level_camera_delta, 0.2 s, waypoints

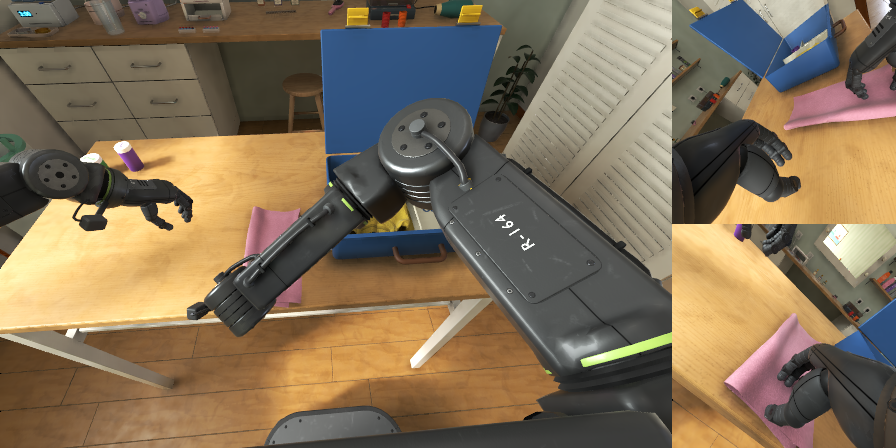R -143 524 250, 0 100 3, -7 -3 100, 33, tips 13 17 105, 18 62 106, 3 62 106, -11 62 103, -23 64 92. L -319 439 353, 0 100 0, -73 0 -68, 22, tips 12 -22 104, 18 -56 105, 4 -57 106, -10 -57 102, -23 -59 92. Base. Camera 539, 0 79 62, 100 0 0

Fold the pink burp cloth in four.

R500503500500500500495t500503500i500497500m500497500r501499500l500498500 L500500500500500500501t500500500i500500500m500500500r500500500l500500500 B500500500
